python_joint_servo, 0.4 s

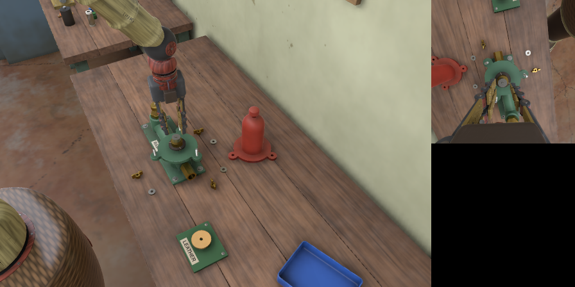R joints -3 16 34 94 0 36 123, 574 33 168, 1 0 -100, -87 50 0, 35. Torso joints 356. Camera 100 -603 902, 49 48 -72, 67 -74 -3
arm.servo_j([-0.057, 0.276, 0.587, 1.641, 0.002, 0.627, 2.149])
arm.gripper.move(0.035)
torso.move(0.356)

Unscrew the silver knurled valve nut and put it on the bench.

arm.servo_j([-0.056, 0.291, 0.593, 1.634, 0.002, 0.613, 2.148])
